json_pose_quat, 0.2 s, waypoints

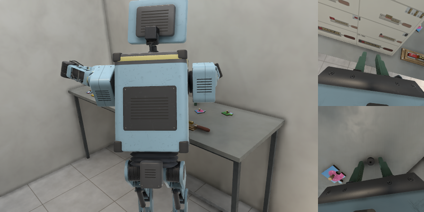R 649 -210 22, -1 -1 -100, 100 4 -1, 43. L 435 186 147, 50 -35 -79, -56 -83 1, 27. Base. Camera -1142 -196 701, 92 14 -36, 12 -99 -6
{"right": {"position": [0.649, -0.210, 0.022], "rotation": [0.000, -0.694, -0.720, 0.007], "gripper": 0.043}, "left": {"position": [0.435, 0.186, 0.147], "rotation": [0.100, 0.904, -0.278, 0.310], "gripper": 0.027}, "base": [0.000, 0.000, 0.000]}

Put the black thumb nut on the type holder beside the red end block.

{"right": {"position": [0.649, -0.210, 0.015], "rotation": [0.002, -0.696, -0.718, 0.005], "gripper": 0.042}, "left": {"position": [0.435, 0.186, 0.148]}}
